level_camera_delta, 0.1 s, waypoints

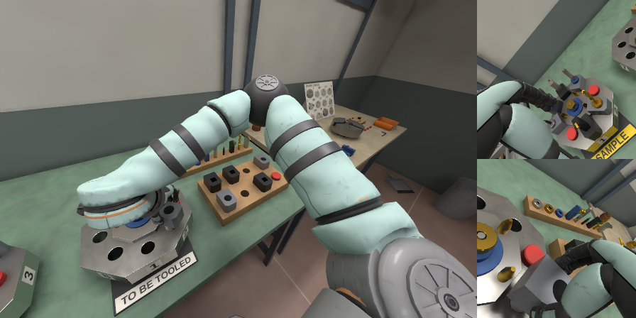R -156 378 245, 0 100 -2, 16 2 99, 42, tips 13 12 105, 20 66 105, 6 66 105. L -386 167 -116, 0 100 0, 58 0 -81, 81, tips 13 10 103, 18 -89 104, 3 -90 105. Base. Head -36 31. Camera 1368, 5 61 79, 100 -8 0

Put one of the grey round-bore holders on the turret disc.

R500529500502501500485t503537488i498481496m499482494 L501500498500500500500 B500500500 E501500
